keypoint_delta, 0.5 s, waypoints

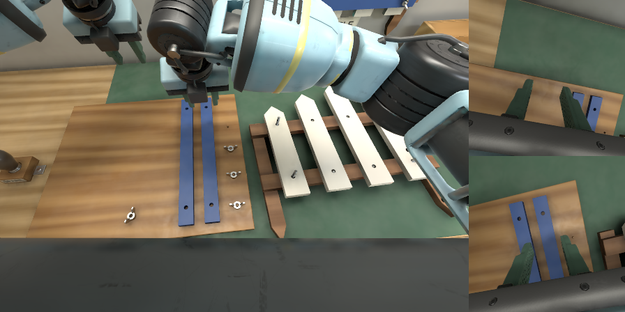R -69 339 337, -2 95 32, 99 -1 11, 41. L -233 294 423, -3 94 33, 100 0 10, 41. Base. Head 0 60. Camera 1246, 0 87 50, 100 0 0

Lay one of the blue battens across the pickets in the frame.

R446546499500499501500499501 L485497507500500500500500500 B500500500
